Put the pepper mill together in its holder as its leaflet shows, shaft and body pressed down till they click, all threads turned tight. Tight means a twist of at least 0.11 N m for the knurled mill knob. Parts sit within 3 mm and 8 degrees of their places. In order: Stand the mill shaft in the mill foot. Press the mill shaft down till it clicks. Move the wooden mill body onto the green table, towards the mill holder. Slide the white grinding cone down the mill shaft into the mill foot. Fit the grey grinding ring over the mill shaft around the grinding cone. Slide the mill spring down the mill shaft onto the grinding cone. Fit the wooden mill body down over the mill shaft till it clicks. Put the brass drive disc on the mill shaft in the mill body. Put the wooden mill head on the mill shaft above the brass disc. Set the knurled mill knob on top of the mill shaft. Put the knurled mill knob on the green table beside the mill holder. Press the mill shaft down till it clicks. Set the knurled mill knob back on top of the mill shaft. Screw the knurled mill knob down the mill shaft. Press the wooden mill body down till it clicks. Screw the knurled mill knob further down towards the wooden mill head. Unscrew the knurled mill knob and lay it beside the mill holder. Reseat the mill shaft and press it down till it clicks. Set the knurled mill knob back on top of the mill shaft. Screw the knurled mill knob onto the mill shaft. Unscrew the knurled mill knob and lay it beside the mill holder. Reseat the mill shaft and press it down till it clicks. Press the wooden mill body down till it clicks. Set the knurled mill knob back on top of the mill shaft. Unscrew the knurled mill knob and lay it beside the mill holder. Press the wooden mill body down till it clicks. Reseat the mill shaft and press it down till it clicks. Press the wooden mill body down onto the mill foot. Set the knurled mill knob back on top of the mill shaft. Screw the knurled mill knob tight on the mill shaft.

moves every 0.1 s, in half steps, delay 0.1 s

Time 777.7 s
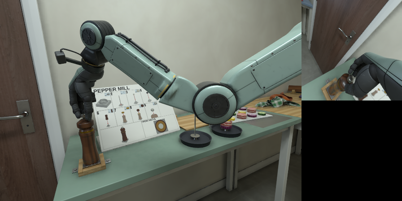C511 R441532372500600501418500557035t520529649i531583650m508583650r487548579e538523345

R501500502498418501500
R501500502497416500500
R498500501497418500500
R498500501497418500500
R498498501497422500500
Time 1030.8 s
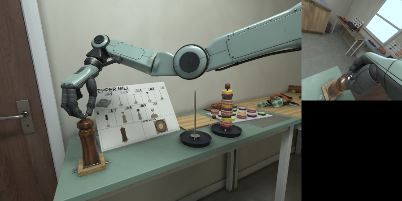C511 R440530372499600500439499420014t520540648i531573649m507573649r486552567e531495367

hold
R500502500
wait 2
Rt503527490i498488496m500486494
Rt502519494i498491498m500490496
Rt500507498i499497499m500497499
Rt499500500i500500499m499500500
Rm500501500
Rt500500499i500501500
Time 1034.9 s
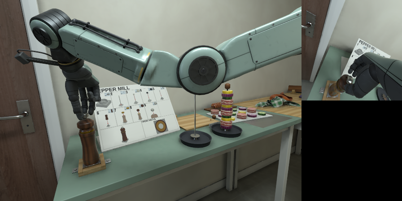C511 R440530371500600500509500600034t520529649i531583650m508583650r487548580e524497335

R500498500500524500500
hold
hold
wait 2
Rt500503500i500498500m500497500
Rt500504500i500496500m500495500
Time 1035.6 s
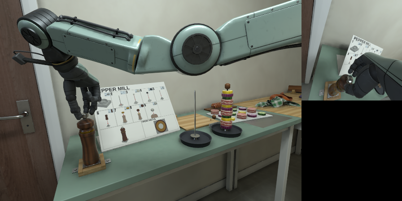C511 R440530371500600500520500598034t520529649i531583650m508583650r487548580e522491335

Rt500504500m500495500
Rt500504500i500496500m500495500
Rt500504500i500496500m500495500
Rt500504500i500496500m500495500
Rt500504500i500496500m500494500
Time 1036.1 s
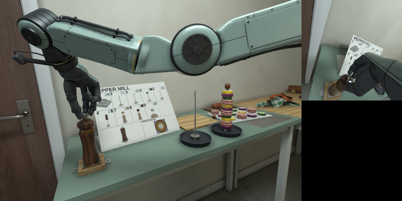C511 R440530371500600500520500598021t520536649i531577650m508575650r487548580e522491335

Rt500499500i500496500m500499500
Ri500496500
Ri500495500
Rt501513497i499496499m499493497r500500499
Rt502525493i498492497m499488495r500500496
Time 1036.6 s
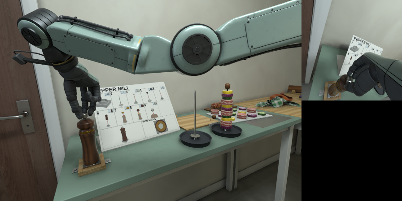C511 R440530371500600500520500598019t520534649i531572650m508574650r487548580e522491335

hold
Rt502525492i498489496m500488495r500500496
Rt502523492r500500497
Rr500500497
Rr500500497
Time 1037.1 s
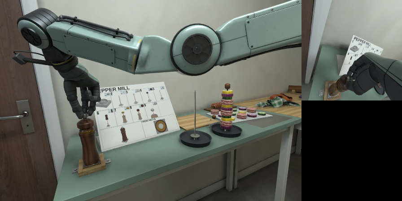C511 R440530371500600500520500598015t520538649i531573650m509572650r487548574e522491335

R500504500t501523492r500501497
R500510500
R500514500t501525491i498488495m499486494r500501497
R500518500t502528489i497486494m498485493
R500522500499492498500t502531487i497485494m498483492r500501498
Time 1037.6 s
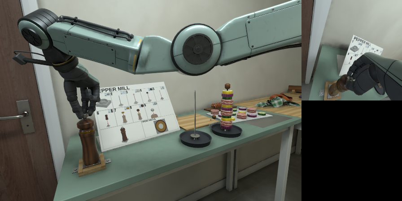C511 R440530371499600500520500598015t520538648i531572650m509572650r487549570e522491335

R500520500499476498500t503533486i497485494r499501498
R501520502500464497500r499502499
R501520502500456497500
R500520500499446498500
R500520500499440498500
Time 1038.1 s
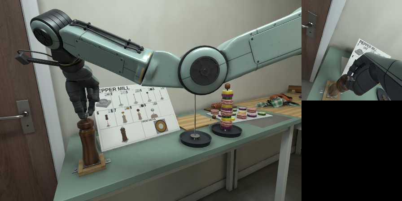C511 R441530371500600500490500599014t521539648i531573649m507572649r486552568e528508336

R500520500499436498500
R500520503499428498500
R500520503499422498500
R501520502499418498500
R501520502499414498500
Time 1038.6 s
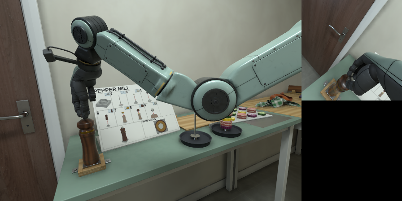C511 R441530372499600500436499577014t521540648i531573649m507572649r486552568e535520341

R500520503499414498500
R498520501499416498500
R498520501499416498500
R500520503497416497500
R498518504497418497500
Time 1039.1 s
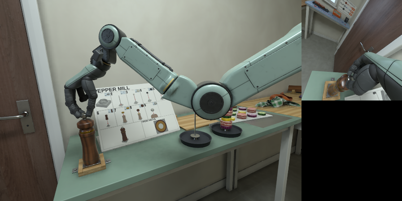C511 R441530372499600501400499506014t521540648i531573649m507572649r486552568e539522353

R498520504497424500500
R500520503497430500500
R500518500497434497500
R498518501497442497500
R498518501499448498500
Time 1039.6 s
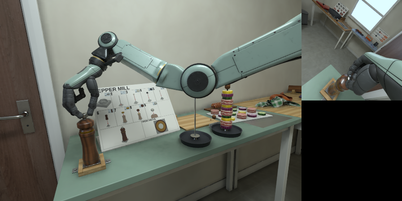C511 R440530372499600501420500440014t521540648i531573649m507572649r486552568e535507364

R498518501500464500500
R500518500499484498500
hold
hold
R500514503
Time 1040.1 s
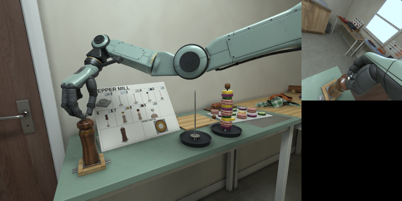C511 R440530372499600499439499420014t521540648i531573649m507572649r486552568e531495367

R500510503
R498506501
R500502500
hold
hold
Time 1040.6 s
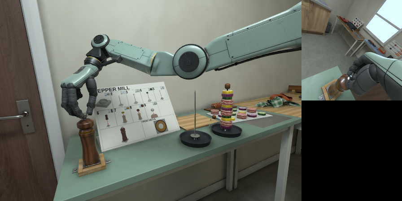C511 R440530372500600499439499420014t521540648i531573649m507572649r486552568e531495367

Rt501525491i498488496m500487495
Rt500508498i499496499m500496499
Rt500499500i500501500m500500499
Rm500501500
Ri500501500
Rt500500499i500501500m500501500
Rt500498500i500503500m500503500
Rt499493500i500507500m500508500r500499503
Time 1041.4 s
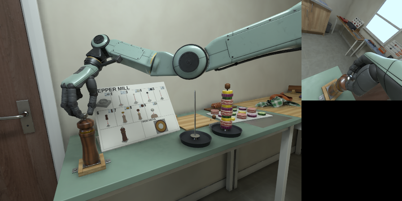C511 R440530372500600499439500420020t522537648i531576650m507574649r486552568e531495367

Rt498491501i500509500m501511500r500499506
Rt498494500i500505500m501507500r500499506
Rt499498500i500501500m501502500r500499506
Rr501499505
Rr501498505
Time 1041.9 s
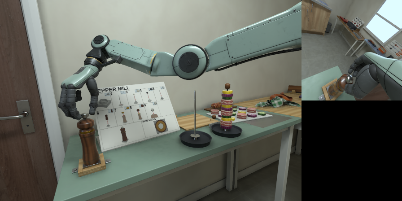C511 R440531372500600499439500420035t520529648i531583650m508583650r486550575e531495367

hold
R500500500500502500500r500499502
R500500500500518500500
R500500500500534500500
R502500499500544500500
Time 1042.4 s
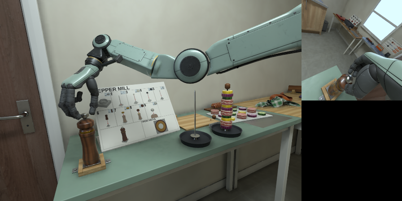C511 R440531372500600499432500427034t520529648i531583650m508583650r487548580e532498367

R502500499502556499500
R500500500502562499500
R499500498500566500500
R502500499500572500500
R502500499502578499500
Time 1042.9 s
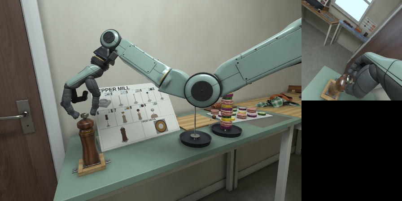C511 R440530372500600499401500483034t520529648i531582650m508583650r487548580e538518358

R500500497502582499500
R500500497503582500500
R500500497502584499500
R499500498502586499500
R499500498503586497500
